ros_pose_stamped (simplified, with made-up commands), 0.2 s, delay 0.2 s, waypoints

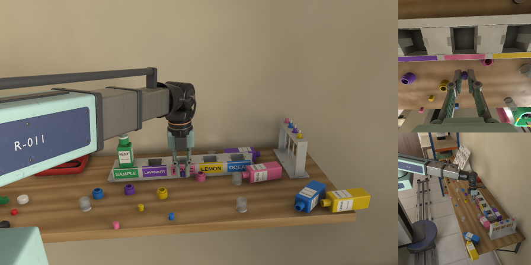R 631 -312 46, 0 0 -100, 0 -100 0, 13. Camera -198 -315 530, 91 -5 -40, -7 -100 -3
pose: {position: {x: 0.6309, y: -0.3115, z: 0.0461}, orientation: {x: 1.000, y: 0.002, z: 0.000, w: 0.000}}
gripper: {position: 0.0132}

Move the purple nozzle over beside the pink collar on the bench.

pose: {position: {x: 0.6292, y: -0.3127, z: 0.0205}, orientation: {x: 1.000, y: 0.000, z: 0.000, w: 0.000}}
gripper: {position: 0.0005}
